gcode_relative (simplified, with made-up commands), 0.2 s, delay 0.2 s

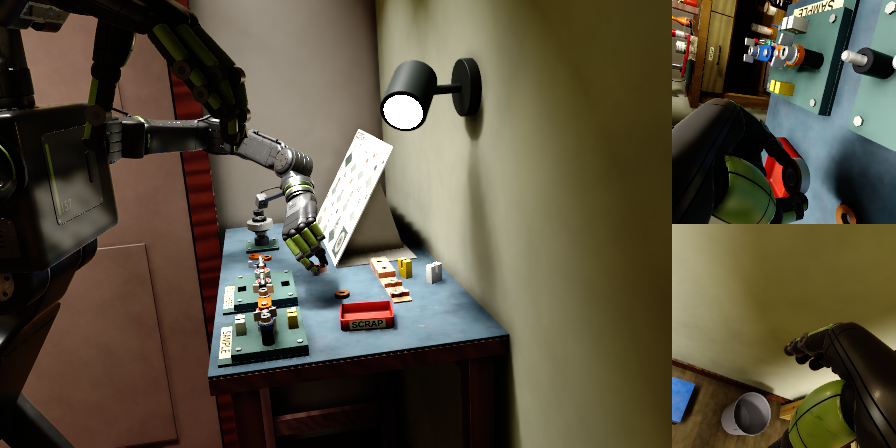R 442 -488 417, -1 0 -100, 100 0 -1, 96, tips 15 -12 123, 21 106 124, 4 106 125, -13 107 122, -28 104 102. L 478 146 82, 47 -15 -87, 30 95 0, 16, tips 15 -25 124, 15 -68 125, 7 -44 66, -10 -42 60, -21 -40 54. Base. Camera 613 -960 459, -8 96 -26, 99 6 -8

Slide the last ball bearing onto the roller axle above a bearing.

T2 G91 G1 X-39.2 Y12.7 Z7.4 A-0.3 B0.2 C-10.2 S0.6
